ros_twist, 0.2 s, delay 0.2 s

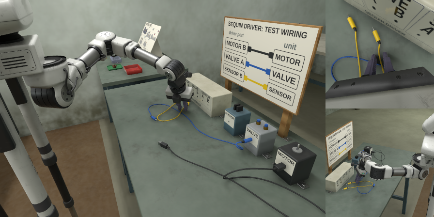R 736 3 18, 30 24 -92, 63 -78 0, 20. Base. Camera 312 -751 484, 35 81 -48, 90 -42 -6

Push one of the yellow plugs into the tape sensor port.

twist: {linear: {x: 0.064, y: 0.050, z: 0.042}, angular: {x: -0.33, y: -0.27, z: 0.50}}
gripper: {position: 0.033}
cmd_vel: {linear: {x: 0.000, y: 0.000}, angular: {z: 0.00}}
